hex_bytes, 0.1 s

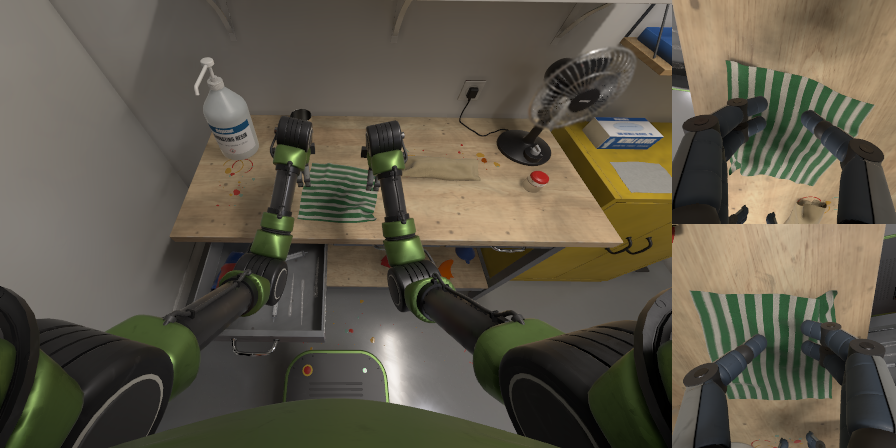R 122 626 557, 1 100 0, -9 0 -100, 34, tips 0 -26 145, 12 25 147, -12 25 147. L -98 626 572, 1 100 0, -7 0 100, 34, tips 0 26 146, 12 -25 147, -12 -25 147. Base. Head 0 58. Camera 1639, 1 85 53, 100 -1 0

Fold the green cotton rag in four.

8147F380A800800800BAF8008008008008008008008008007EA80A805800800800BA18008008008008008008008008008097EF7FE800800
